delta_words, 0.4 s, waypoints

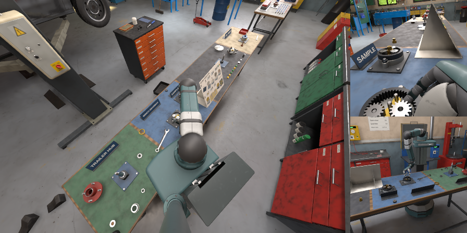R 32 935 552, -51 69 52, 69 -3 72, 16, tips 15 24 124, 15 65 125, 7 45 63. Base. Camera 1850, 0 86 52, 100 0 0

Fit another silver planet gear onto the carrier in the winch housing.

R down 3 tipaway 0 close 15t501515496i502484495m500500500 B500500500
